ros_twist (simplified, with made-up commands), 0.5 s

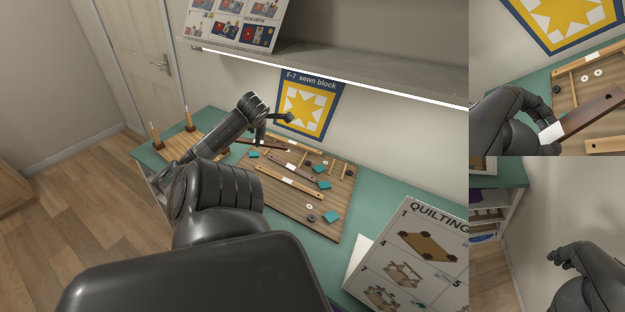R 277 -376 204, -25 4 -97, 95 -16 -26, 96, tips 15 -12 123, 21 106 124, 4 106 125, -13 107 122, -28 104 102. L 203 621 158, 0 0 -100, -42 -91 0, 21, tips 15 -27 125, 24 -63 125, 7 -64 125, -10 -42 56, -22 -42 51. Base. Head 79 44. Camera 6 81 621, 14 71 -69, 98 -19 0

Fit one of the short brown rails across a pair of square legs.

right_twist: {linear: {x: 0.000, y: 0.001, z: 0.000}, angular: {x: 0.00, y: 0.00, z: 0.00}}
right_gripper: {position: 0.096}
right_thumb: {thumb_x: 0.000, thumb_y: 0.000, thumb_z: 0.000}
right_index: {index_x: 0.000, index_y: 0.000, index_z: 0.000}
right_middle: {middle_x: 0.000, middle_y: 0.000, middle_z: 0.000}
right_ring: {ring_x: 0.000, ring_y: 0.000, ring_z: 0.000}
right_little: {little_x: 0.000, little_y: 0.000, little_z: 0.000}
left_twist: {linear: {x: -0.122, y: 0.194, z: 0.055}, angular: {x: 0.00, y: 0.00, z: 0.58}}
left_gripper: {position: 0.006}
left_thumb: {thumb_x: 0.000, thumb_y: 0.000, thumb_z: 0.000}
left_index: {index_x: 0.000, index_y: 0.000, index_z: 0.000}
left_middle: {middle_x: 0.000, middle_y: 0.000, middle_z: 0.000}
left_ring: {ring_x: -0.002, ring_y: -0.003, ring_z: -0.002}
left_little: {little_x: 0.000, little_y: 0.000, little_z: 0.000}
cmd_vel: {linear: {x: 0.000, y: 0.000}, angular: {z: 0.000}}
head: {pan: 0.00, tilt: 0.00}
